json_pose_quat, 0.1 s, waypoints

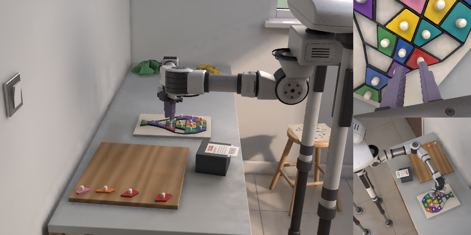R 640 -400 68, 0 0 -100, -67 74 0, 21. Base. Camera 579 1520 851, 2 -92 -38, -100 -2 2
{"arm": {"position": [0.640, -0.400, 0.068], "rotation": [0.000, 0.358, -0.934, 0.000], "gripper": 0.021}, "base": [0.000, 0.000, 0.000]}

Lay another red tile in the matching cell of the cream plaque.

{"arm": {"position": [0.654, -0.327, 0.080], "rotation": [0.000, 0.431, -0.903, 0.001], "gripper": 0.024}}
